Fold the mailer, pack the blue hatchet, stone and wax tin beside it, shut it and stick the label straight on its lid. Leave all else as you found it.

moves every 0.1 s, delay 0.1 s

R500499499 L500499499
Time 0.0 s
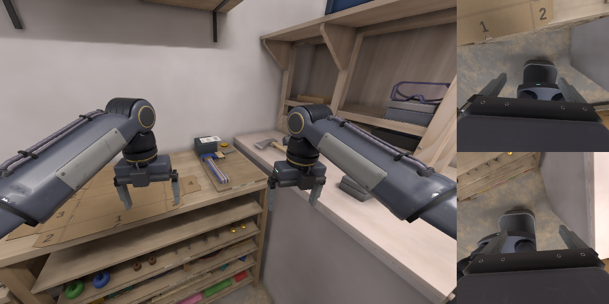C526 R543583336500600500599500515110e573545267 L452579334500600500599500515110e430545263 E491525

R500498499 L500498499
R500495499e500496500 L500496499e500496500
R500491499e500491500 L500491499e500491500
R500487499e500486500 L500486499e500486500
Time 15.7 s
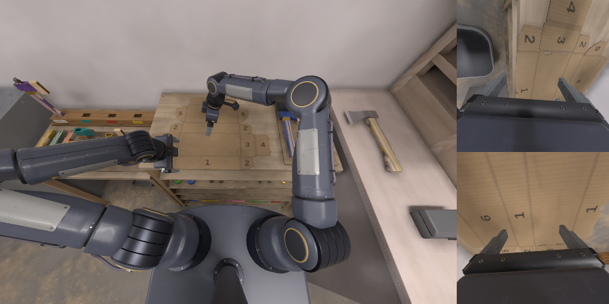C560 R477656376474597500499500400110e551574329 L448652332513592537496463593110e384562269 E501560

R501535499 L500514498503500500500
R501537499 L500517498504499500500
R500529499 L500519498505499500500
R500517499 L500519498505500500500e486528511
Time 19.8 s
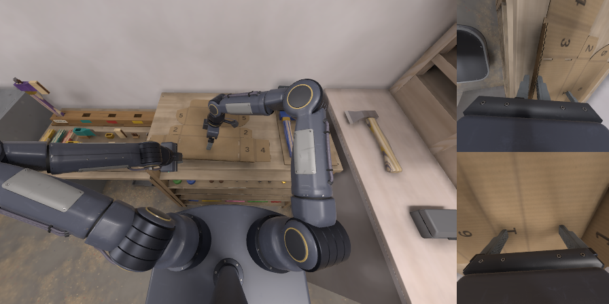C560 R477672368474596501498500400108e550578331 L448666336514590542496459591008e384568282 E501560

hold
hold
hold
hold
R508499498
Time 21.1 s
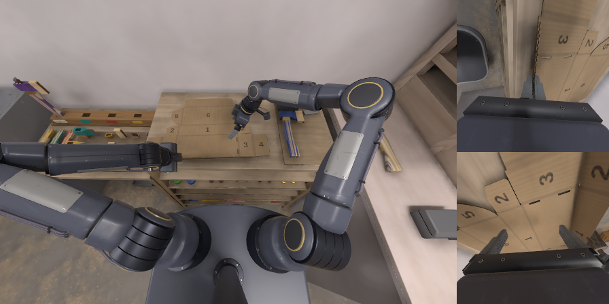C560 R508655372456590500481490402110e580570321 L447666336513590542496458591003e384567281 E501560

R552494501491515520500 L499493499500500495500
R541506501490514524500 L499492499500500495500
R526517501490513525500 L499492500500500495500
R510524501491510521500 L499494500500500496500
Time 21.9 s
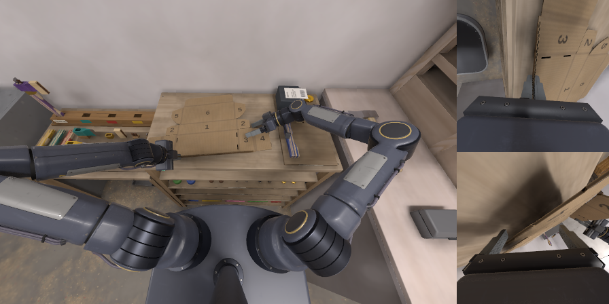C560 R524663373418558501467456417110e610595311 L446662336522588541492459591003e385561274 E501560

R469501497e488503512
R471500497
R473500497
R478499498
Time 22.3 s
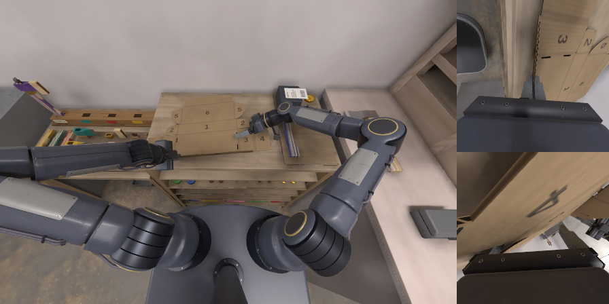C560 R512663372418557502467455417110e606596316 L446662336522588542492459591003e385561273 E501560

R484500498501499500494 L501500499
R494502498507495500500 L501501499500501500500
R501505497514490500500 L502502499500501501500
R507508496521486500500 L502505499500501503500
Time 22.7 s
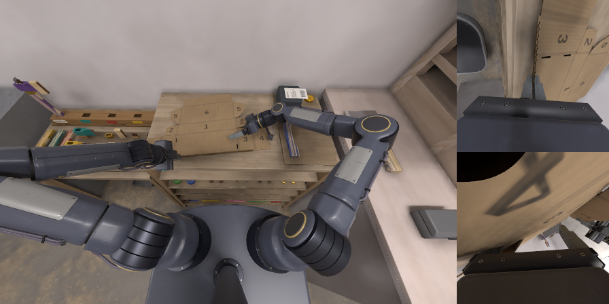C560 R507664372418557502470461413110e603597319 L446662336522588542492459591003e385562273 E501560

R508509496525483501477e512523494 L502507498500501504500
R508509496525482501500e512524493 L502507498500500505500
R508508496524483500500e510523494 L503505500500500504500
R506503497521486500500 L502504500500500502500
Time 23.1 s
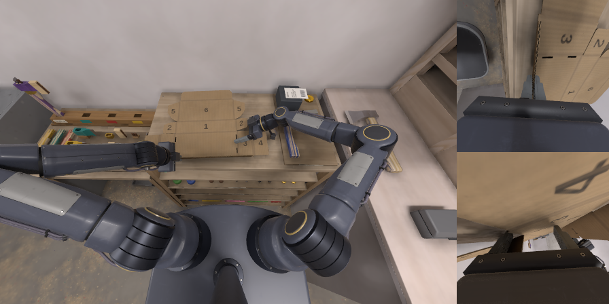C560 R510668371417556501493492401086e607605317 L447665336516589542496458591003e385564278 E501560

R504499498518489500477 L501503500501499501500
R503500498517490500500
R504502499518489499500 L501500501500500502500
R504504498520487498500
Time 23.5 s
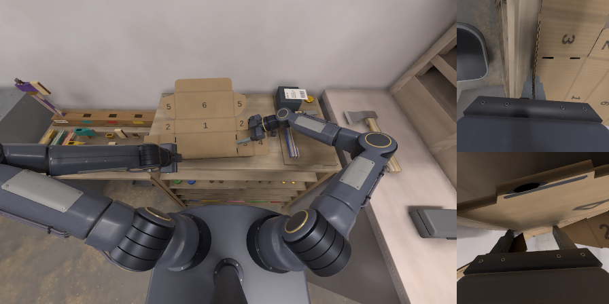C560 R511666371415553502505512401074e611610315 L448667336515589542495458591003e384568282 E501560

R501505494519487498478
R499504494517490499500
R498504492514492499479
R497502491510494500500
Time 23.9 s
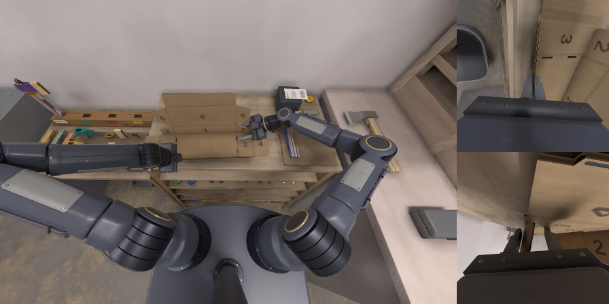C560 R512667371416553502517530406047e611613313 L447667336514590542496459591003e384568281 E501560

R495500491506495501500
R495500493501498502500 L501500501501499499500
R494499495497501503485
R493499496489505506500
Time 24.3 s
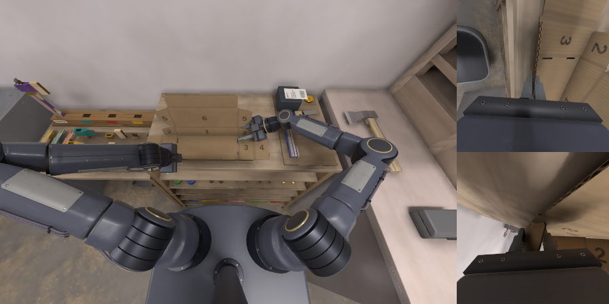C560 R512667369415552503520537409029e612614312 L447667336514590541498459591003e384567281 E501560

R493498498483508510492e499518500
R494498501480509511500e500520498
R494498503479509511500e497519501
R495497504482508509500e496515502
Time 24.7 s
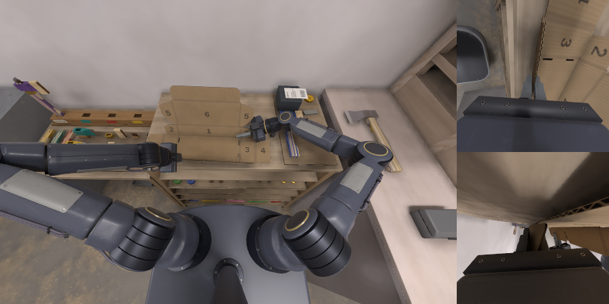C560 R510666370409542502506517402013e612619312 L447666336514590541498459591004e384566281 E501560

R495498503485506508487e497512501
R496498501491504505500e498507501
hold
hold
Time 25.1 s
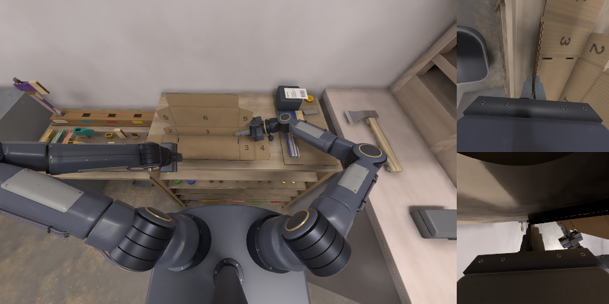C560 R509665371406535502498500400003e611623312 L447666336514590542498458591003e384567281 E501560

R500500499
R500503499
R500506499
R500505499
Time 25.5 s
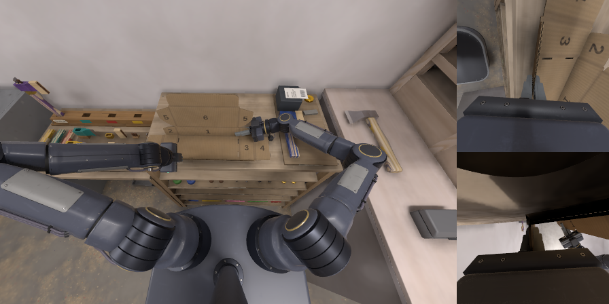C560 R509666371406535502498499400002e611623312 L447666336514590542498458591003e384567281 E501560

hold
hold
L500499499500498498500
hold
L500499499500499499540
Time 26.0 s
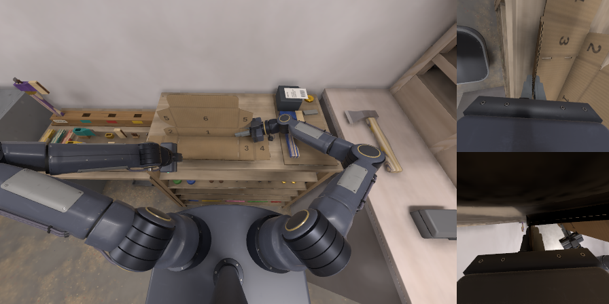C560 R509667371406535502498499400002e611624312 L447666336514590542497458591003e384567281 E501560

L500499500500499500540
L500499500500499500540
R500500499 L500500500500499499540
L500500499501499499540
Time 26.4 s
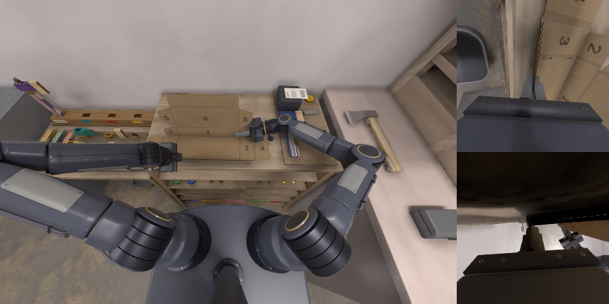C560 R509667371406535502498499400002e611624312 L447666336513590542497458591003e385566281 E501560

L500499499501499500540
L501499499500499500528
hold
hold
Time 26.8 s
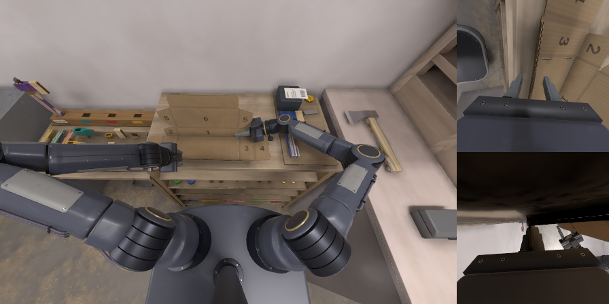C560 R509667371406535502498499400002e611624312 L447666336514590542496458591048e384567281 E501560

hold
L498499498500501499514
L491499498497502494500
L484498498494502488500e497490472
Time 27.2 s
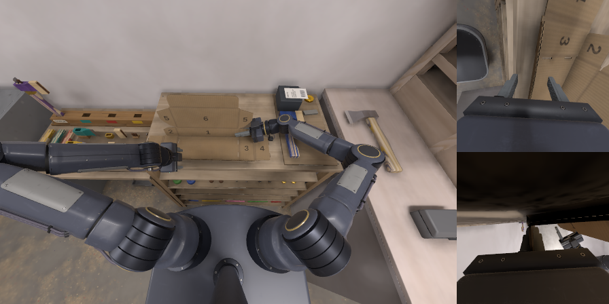C560 R509667371406535502498499400002e611624312 L447666336514590542496458591070e384567281 E501560

L479497501493501485500e485508466
L477498502494501484500e470535462
L477498501494502483500e466552462
L476498501493503482500e469561466
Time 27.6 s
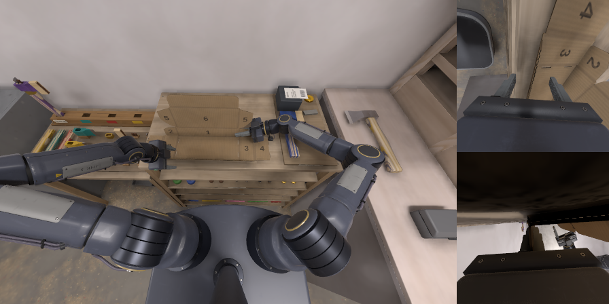C560 R509667371406535502498499400002e611624312 L439665337532589533490468594070e378570267 E501560

L472499505493504480500e474571472
L472500512494505480500
L482500524496503485500
L497499534498502493500
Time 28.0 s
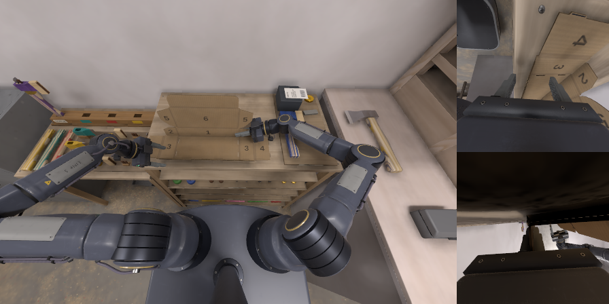C560 R509667372406535502498499400002e611624312 L428665339557579523488480597070e368596256 E501560

L513500535499501501500
L525500529499501506500
L535500518499501511500
L536500509500501513500
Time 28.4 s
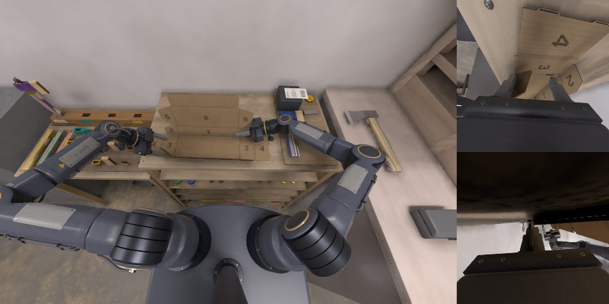C560 R509667372406535503497499400003e612624312 L431665352560578519489484598071e368601270 E501560

L529499502500501511500
L510498500
L480498501498500496500
L454498501496501487500
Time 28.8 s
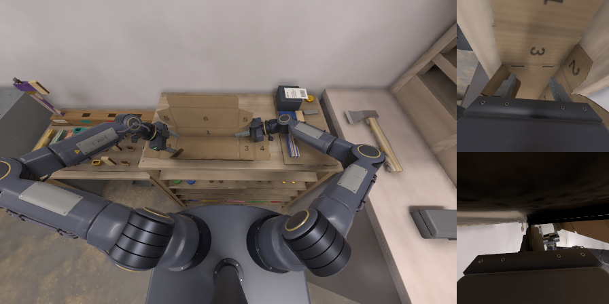C560 R509667371406535502498499400002e611624312 L441665355549586518494483598070e373592281 E501560

L442498504494504483500
L448498509493507483500
L467499519492507487500
L484500529492507491500
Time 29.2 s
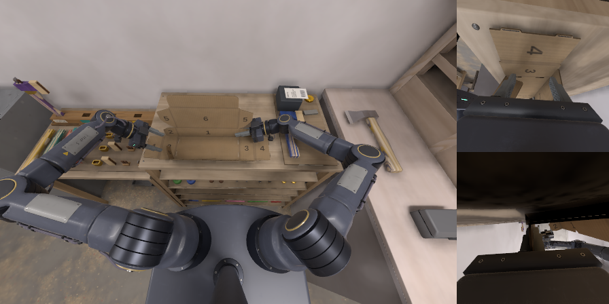C560 R509667371406535502498499400002e612624312 L421665358566575509496492600070e370606277 E501560

L500500534495505496500
L513500531
L527499517
L534499501
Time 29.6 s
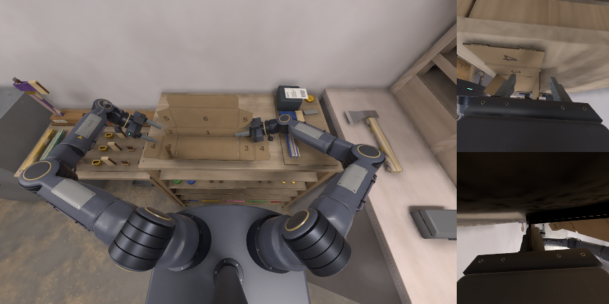C560 R509667371406535502498499400002e611624312 L418665370573569498502500600070e375613293 E501560

L526500482501499502500
L513500469503497504500
L508499462506495505500
L511499466507493506497
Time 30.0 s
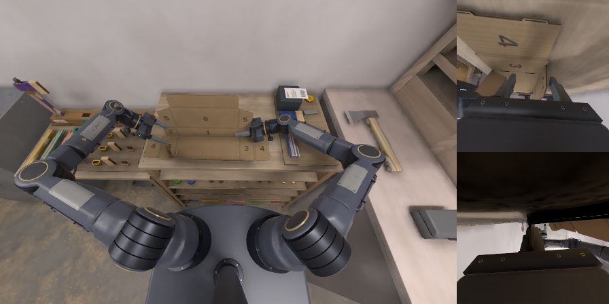C560 R509667371406535502498499400002e611624312 L428665365570571501501498600070e373611288 E501560

L521499477509492508500
L530500489509493513500
L534502496505497522500
L532502500501501527516
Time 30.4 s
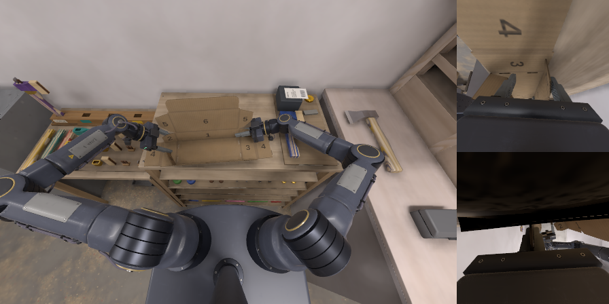C560 R509667371406535500499499400004e611624312 L436665356559579517490486599068e370601276 E501560

L532501500500503526500
L534503497499505523500
L530502499499505518500
L515500500499504512500
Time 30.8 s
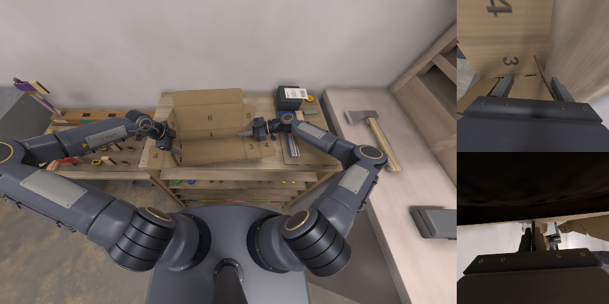C560 R512667372406535501498499400006e612624311 L446666356533593519493483598084e380580290 E501560

L512499498499505507500
L505498498500506504482
L489494499501506497500
L471489500501505492500
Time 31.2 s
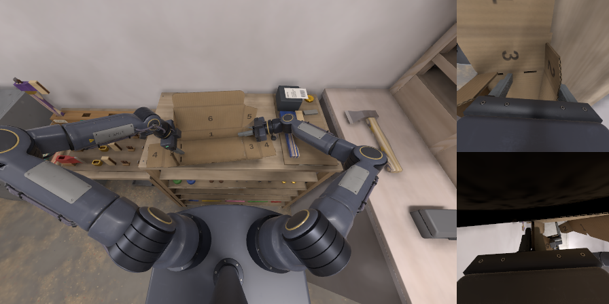C560 R512667372406534502497499400006e612624311 L447665356527594519492482598084e383577292 E501560

L454483501502502489500
L449479501502499486500
L454481500501499488500
L465485500501500491500
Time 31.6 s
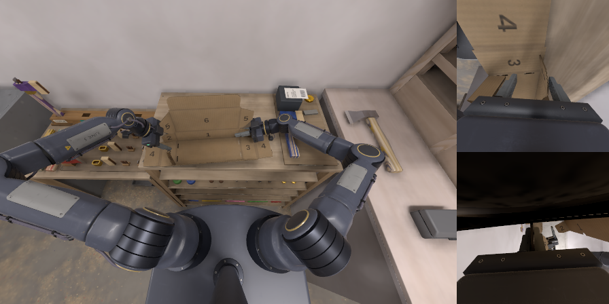C560 R509667371406535501499499400005e611624312 L434660356540589520493481598066e374584276 E501560

L481491500501500495500
hold
hold
hold
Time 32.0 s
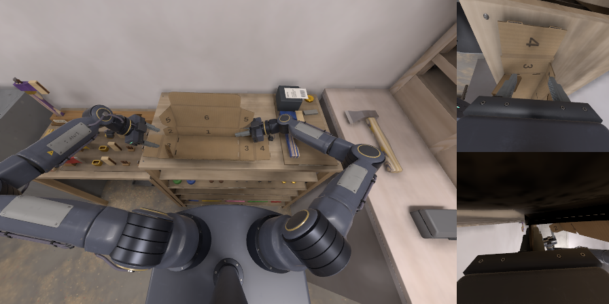C560 R509667371406535502498499400003e611624312 L422655356550584522491480598066e371589270 E501560

hold
L498488497498493502480
R500499499501500500500 L496476494495485505500
R500500499501500499500 L496465493493478507500
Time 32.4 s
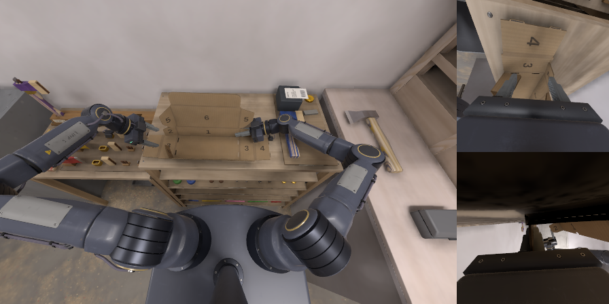C560 R509667371406535502498499400002e612624312 L422652356547585523485482597066e372587269 E501560

R500500499501500498500 L497461494491474508500
R500501499501500497500 L503463500488473507489
R500501499500500497500 L510469507486473506488
R500501500500500498500 L516477513487476505500
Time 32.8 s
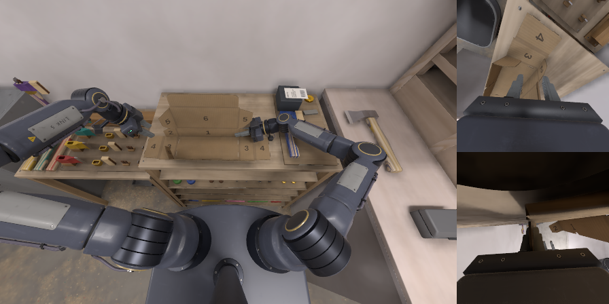C560 R509667372408538502498500400002e611622313 L421638355528593523452493588035e382565268 E501560

L519484516490481505488
R500501499 L521496518494489503500
L523505519
R500501499501500498500 L520509516
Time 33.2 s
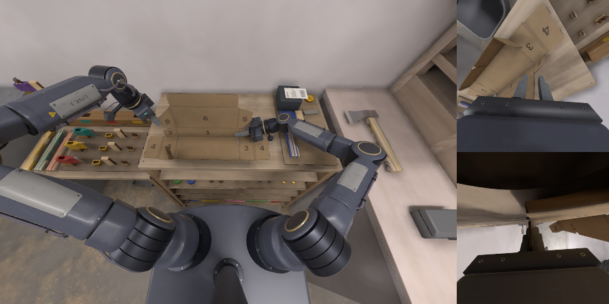C560 R508667371408538502498499400002e610621313 L429633362519597517434500575022e390558280 E501560

L515506512501501500478
L507502505
L502500501500500499500
hold
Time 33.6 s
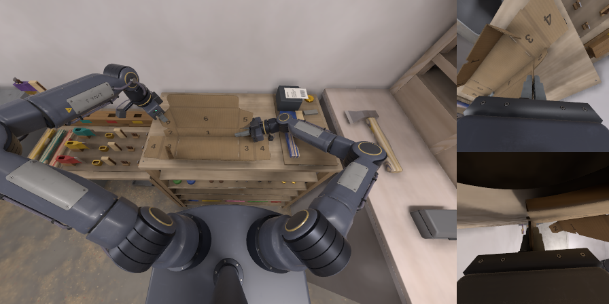C560 R509667371408538502498499400003e611621313 L434635367518597517434499575003e391561287 E501560

hold
R498501499501500498500
L503499499500502500500
L502499500500508500500
L501499502500515500500
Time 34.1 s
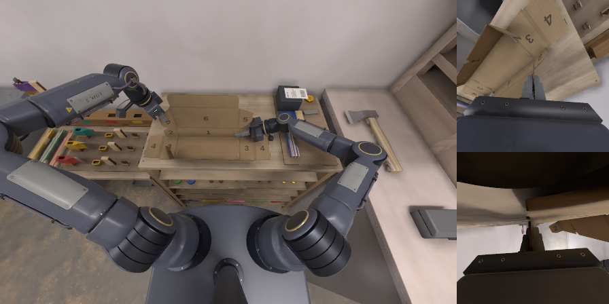C560 R509667371408538502498499400002e611621313 L434636367519597516434500575002e391561287 E501560

L500500504500523499500
L500500505500527499500
L500500506500530499500
L501499507500530499500
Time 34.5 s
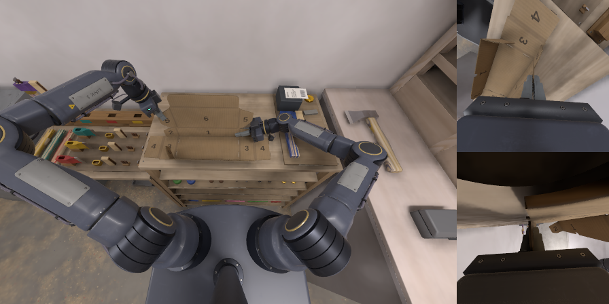C560 R509667371408539502498499400002e611621313 L432636369523597509460500592002e389567291 E501560

L502500507500530499500
L503500507501530499500
L504500507500530499500
L505500507500530499500
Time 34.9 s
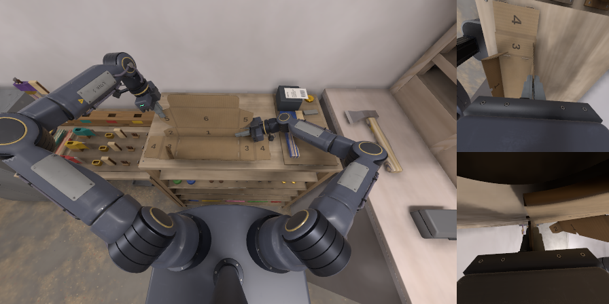C560 R509667371408539502498499400002e611621313 L432635373525597500500500600002e389574299 E501560

L506500507500530499500
L507500507500529499500
L507500507500529499500
L508500506500528499500
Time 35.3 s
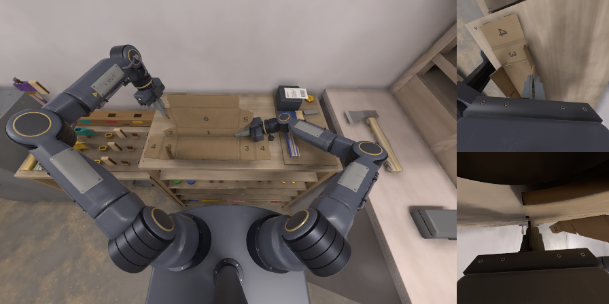C560 R509667371408539502498499400002e611621313 L432635376523597489540501592002e393580307 E501560

L507500504500524499500
L507500503500519499528
L505500501500512499500
hold
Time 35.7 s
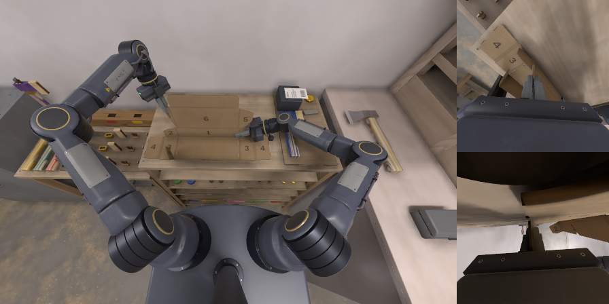C560 R509667371408539502498499400002e611621313 L434635378519597482565501576002e398583314 E501560

hold
hold
hold
R499500499
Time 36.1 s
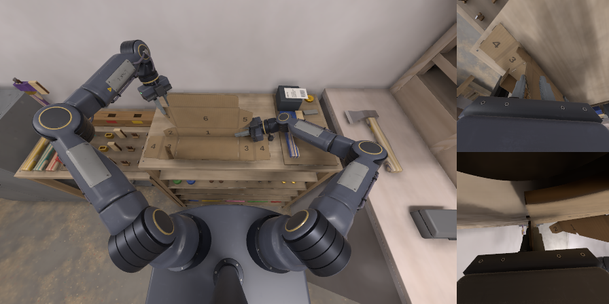C560 R509668371408539502498499400002e611620313 L435636379518597482568501573031e399584315 E501560

hold
L499499499500499500515
L494497501501494500500
L486495502501488500526
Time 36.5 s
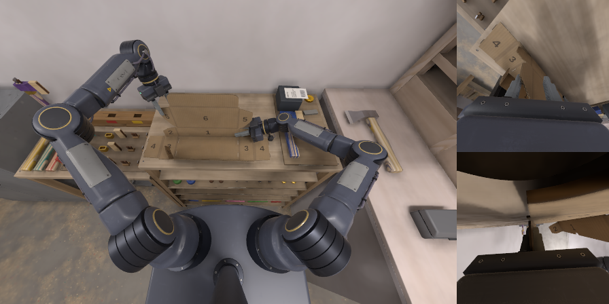C560 R509668371408540502498499400002e611620313 L434635379519597482567501574046e398584315 E501560

L474491503500481500500
L465490502500474499533
L461496495500471496500
L465506486501473491500
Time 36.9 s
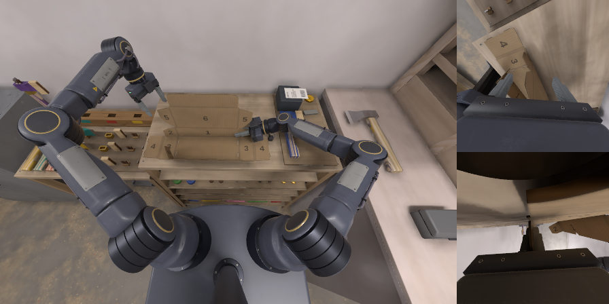C560 R508668371408540502498499400002e611620313 L423632380524596489541500591091e395582311 E501560

L472520478503475485500
L480530472504477481500
L488535472504482479500
L494536477504487480500
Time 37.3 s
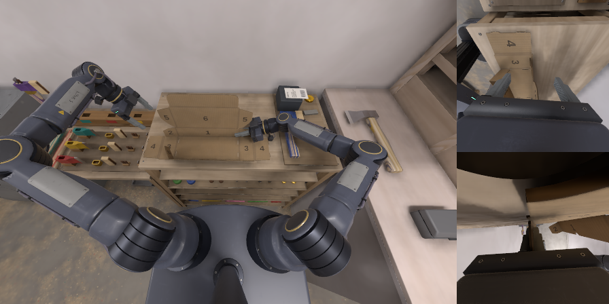C560 R509667371408540502498499400002e611620313 L412642371546589505506492599092e380586292 E501560

L502539485504495481500
L510538492505503483500
L512530497504506488500
L509521498503505492500
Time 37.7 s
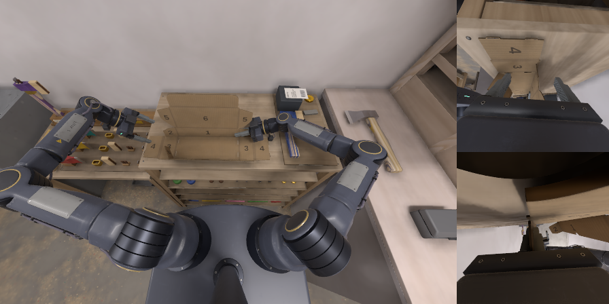C560 R509668371408540502498499400002e611620313 L414658366567573512499485599092e371602281 E501560

L505511498502502496500
L503505498501501498500
hold
hold
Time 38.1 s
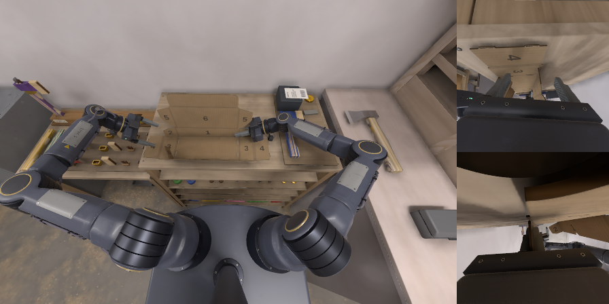C560 R509668371408540502498499400002e611620313 L415662365572569511501483598092e371610281 E501560

hold
L509501499
L518504500
L525507500500501499500
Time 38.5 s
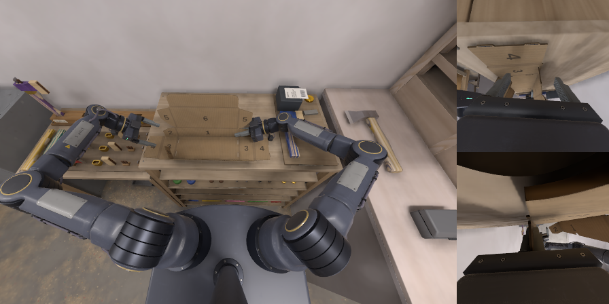C560 R509668371408540502498499400002e611620313 L418662366572569511501483598092e371610281 E501560

L526508499
L521511499
L512512499500500500493
L505510499
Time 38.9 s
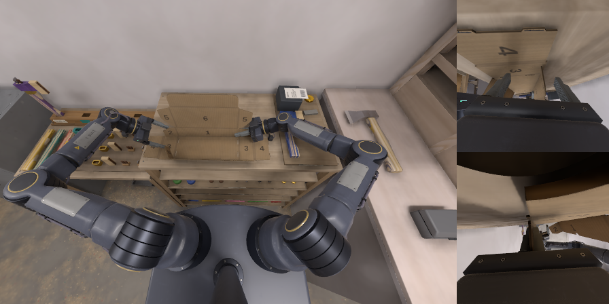C560 R508668371408540502498499400002e611620313 L427667366572568510502483599092e371612283 E501560

L502506499500500500474
L500503496
L500501493500500500476
L500501491
